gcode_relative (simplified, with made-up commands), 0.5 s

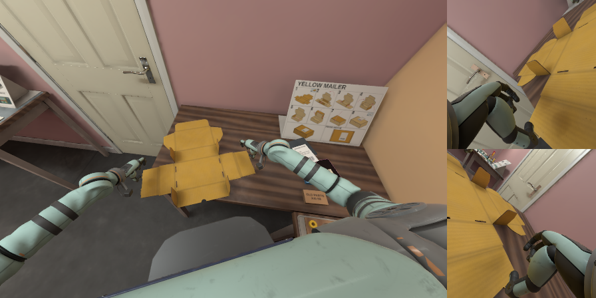R 464 -232 848, 23 11 -97, 88 41 25, 29, tips 13 11 91, 13 68 91, 5 36 63. L 472 253 848, 22 -11 -97, -87 43 -25, 29, tips 13 -10 91, 13 -68 91, 5 -37 63. Base. Head -14 52. Camera 86 -18 1454, 56 -15 -81, -24 -97 1

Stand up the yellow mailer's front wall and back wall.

T1 G91 G1 X-18.9 Y-20.4 Z-42.3 A0.2 B0.4 C-0.4 S29.2
T2 G91 G1 X-18.5 Y19.2 Z-42.5 A0.0 B0.0 C0.3 S29.1
